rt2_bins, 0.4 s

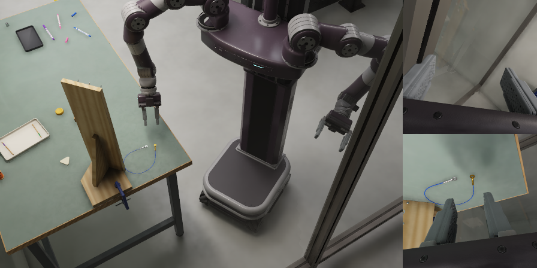R 389 -289 99, 45 33 -83, -67 74 -7, 40. L 160 404 197, 99 11 -7, 12 -95 27, 94. Base. Camera 1260 586 1575, -50 -35 -79, -55 83 -3

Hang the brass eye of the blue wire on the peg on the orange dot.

0 125 131 117 139 134 117 147 128 128 128 128 128 128 0 128 128 128
